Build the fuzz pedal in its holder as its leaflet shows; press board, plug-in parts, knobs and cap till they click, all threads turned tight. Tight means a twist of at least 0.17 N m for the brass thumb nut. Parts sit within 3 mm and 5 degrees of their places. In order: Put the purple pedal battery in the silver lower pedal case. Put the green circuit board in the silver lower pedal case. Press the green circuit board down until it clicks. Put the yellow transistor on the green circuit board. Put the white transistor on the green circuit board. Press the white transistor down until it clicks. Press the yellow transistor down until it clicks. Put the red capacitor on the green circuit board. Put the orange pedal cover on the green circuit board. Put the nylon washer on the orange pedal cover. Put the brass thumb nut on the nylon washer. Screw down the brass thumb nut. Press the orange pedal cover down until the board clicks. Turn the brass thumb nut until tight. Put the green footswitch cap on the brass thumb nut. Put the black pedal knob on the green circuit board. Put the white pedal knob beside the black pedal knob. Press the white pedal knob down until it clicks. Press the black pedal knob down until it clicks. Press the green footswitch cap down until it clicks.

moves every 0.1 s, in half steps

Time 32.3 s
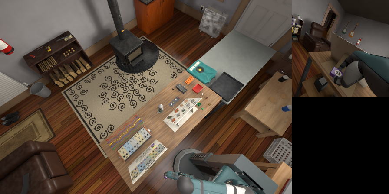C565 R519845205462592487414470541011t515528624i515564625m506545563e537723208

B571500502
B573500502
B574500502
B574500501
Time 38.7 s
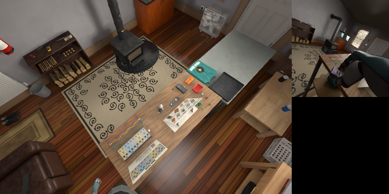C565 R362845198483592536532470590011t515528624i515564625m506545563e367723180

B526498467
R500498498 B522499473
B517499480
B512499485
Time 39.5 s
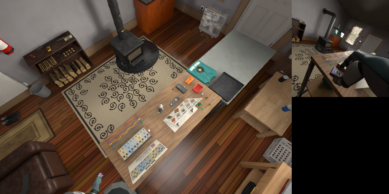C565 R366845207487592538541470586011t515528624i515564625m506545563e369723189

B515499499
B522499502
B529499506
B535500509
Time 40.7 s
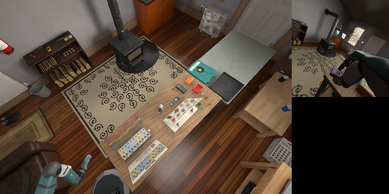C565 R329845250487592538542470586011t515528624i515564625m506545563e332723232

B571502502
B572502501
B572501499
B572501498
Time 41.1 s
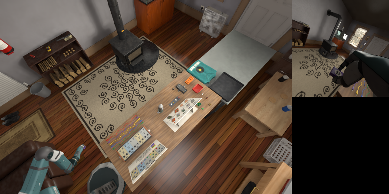C565 R308845273487592538541470586011t516528624i515564625m506545563e311723255

B571501498
B570501498
B567501498
B564501498
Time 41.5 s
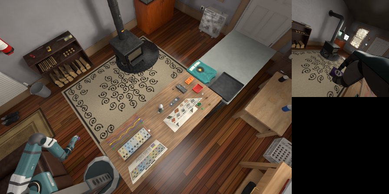C565 R287845296487592538541470586011t516528624i515564625m506545563e290723278

B560500496
B556500495
B550500497
B545500498
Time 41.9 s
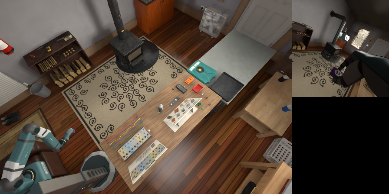C565 R270845314487592538541470586011t516528624i515564625m506545563e274723296

B539500498
B534500498
B527500498
B520500499
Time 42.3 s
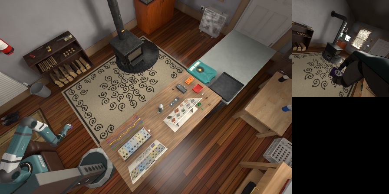C565 R261845325488592538542470586011t516528624i515564625m506545563e265723307

R510500499 B515500502
B509500502
B505500500
B506500494
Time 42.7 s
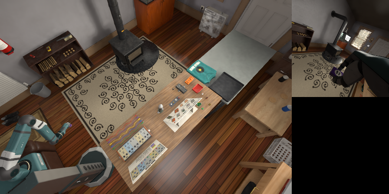C565 R258845329488592538542470586011t516528624i515564625m506545563e262722311

B510500485
Rt500511497i501491498 B515500476
B521499469
B527499464
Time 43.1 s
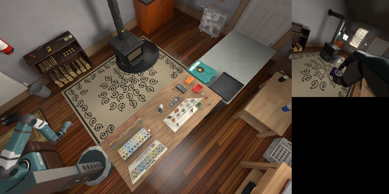C565 R262844332490591539547470583011t515529624i515565625m506545563e264723315

B532499459
B536498454
R489504509 B541498447
B545498443
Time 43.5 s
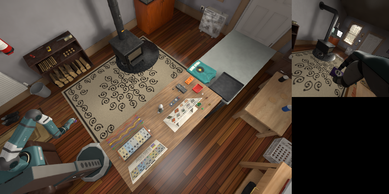C565 R271845343495591540558470576011t515529624i515565626m506545563e268723326

R481504510 B549497438
B553497433
R485504513 B556497429
B559496425
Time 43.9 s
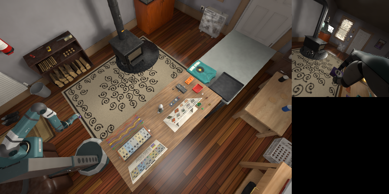C565 R282845356504592540572470563011t515529624i515565626m506545563e277723340

B561496421
B563495420
B564495418
B565495417
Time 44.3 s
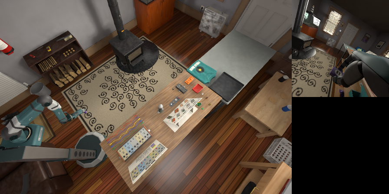C565 R297844371514592537585469543011t515529624i515565626m506545563e291723353

B566495417
R527512486 B566494413
B565494417
B565495419
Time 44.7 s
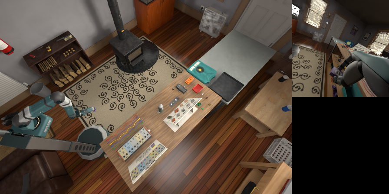C565 R325846375521592534594471519011t515529624i515565626m506545563e309723364

B564495422
B561495422
B559495425
B559495428
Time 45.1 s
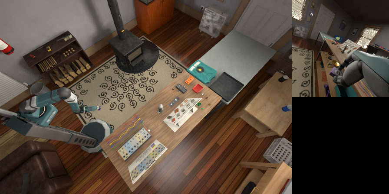C565 R340843378531591527595469496011t515529624i515565626m506545563e327723369

B556496435
B551497438
B546497441
B542497445
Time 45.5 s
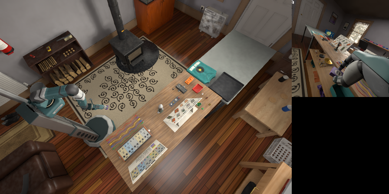C565 R362845378534592520593470478011t515529624i515565626m506545563e343723371

B539497450
Ri502489497 B534498458
R464488505 B528498465
B523498470
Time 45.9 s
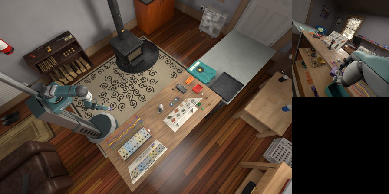C565 R371844374537592516589470466011t515529624i515565626m506545563e355724370

B518499477
B513499484
B508499490
R490498503
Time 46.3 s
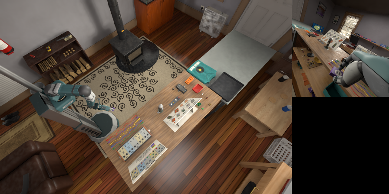C565 R377845373537592514587470461011t515529624i515565626m506545563e359723370

hold
hold
hold
hold
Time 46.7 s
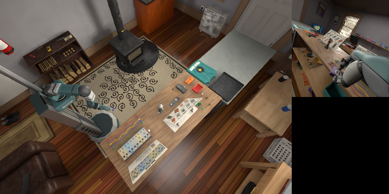C565 R377845373537592514587470461011t515529624i515565626m506545563e359724370

hold
hold
hold
B500500500
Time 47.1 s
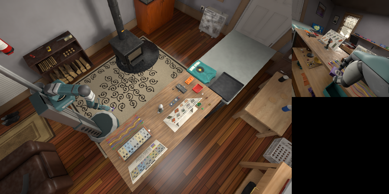C565 R377845373538592514587470461011t515529624i515565626m506545563e359724370

B503500500
B507500500
B512500500
B517500501
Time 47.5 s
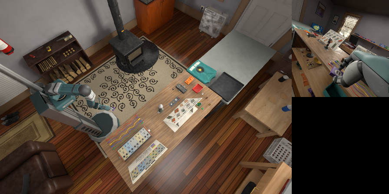C565 R379845374538592513587470460011t515529624i515565626m506545563e361724371

B522500501
B526500502
B531500501
B536501501
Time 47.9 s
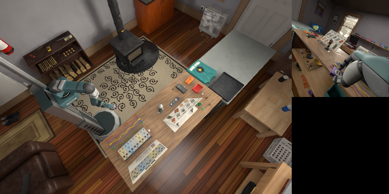C565 R387845380538592513586470459011t515529624i515565626m506545563e369724377

B540501501
B543501499
B547501496
B551501495
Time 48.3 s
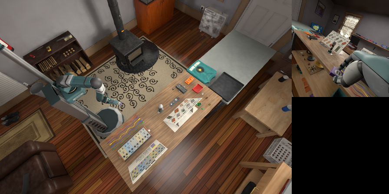C565 R401845392538592513586470458011t515529624i515565626m506545563e383724389

B555501494
B558500493
B561500491
B564500492
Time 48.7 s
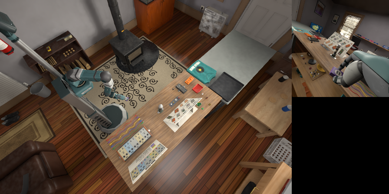C565 R420845406538592512585470457011t515529624i515565626m506545563e402724403

B566500492
B568500491
B570500490
B572500490
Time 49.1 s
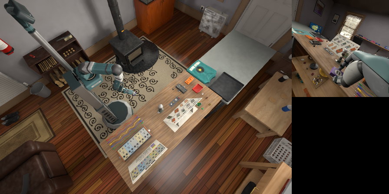C565 R443845422539592511584470455011t515529624i515565626m506545563e425724420

B573500490
B574500490
B575500489
B575499489
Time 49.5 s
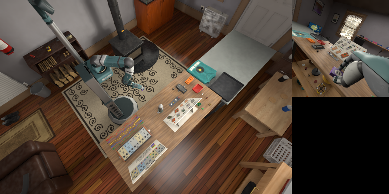C565 R468845439539592510583470452011t515529624i515565626m506545563e450724437

B575499489
B574500491
B574500492
B573499490
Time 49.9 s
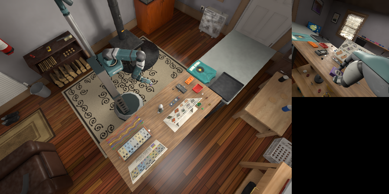C565 R494845455539592509581470450011t515529624i515565626m506545563e476724454

Rt502510497 B572499490
B570500492
B569500492
B567499491
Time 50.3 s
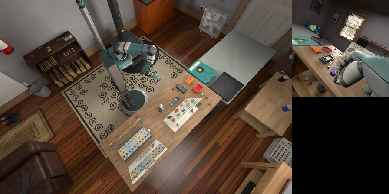C565 R519845469539592508580470448011t516529624i515565625m506545563e500724469

B564499491
B561500493
B558500494
B555500493
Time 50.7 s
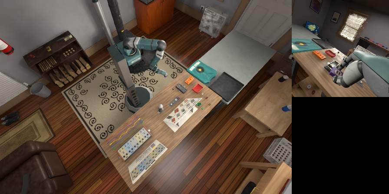C565 R541845482539592507579470446011t516529624i515565625m506545563e523724481

B551500493
B548500493
B544500494
B540500494
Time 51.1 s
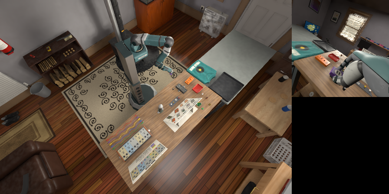C565 R559845491540592506578470444011t516529624i515565625m506545563e540724491

B536500495
B532500496
B527500497
B522500497
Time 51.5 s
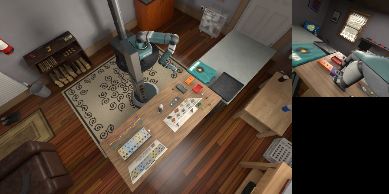C565 R571845497540592505577470444011t516529624i515565625m506545563e552724497

B517500497
B512500498
B508500499
hold
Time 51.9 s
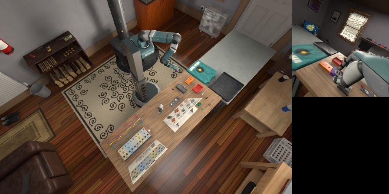C565 R575845499540592505576470443011t516529624i515565625m506545563e557724499

hold
hold
R506518471503506506500 B500500500
R515536443503512514500
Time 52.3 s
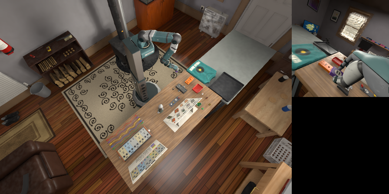C565 R576846497538592505576472441011t516529624i515565625m506545563e556724498

R520550426506514518500
R521558416506516518500
R519564412505516516500
R517568414505514514500
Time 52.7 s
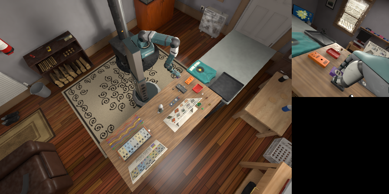C565 R580859480527596506572483432011t516529624i515565625m506545563e552727488

R517566420505512514500
R516562426507510515500
R511552441507508515500
R506540457505504512500
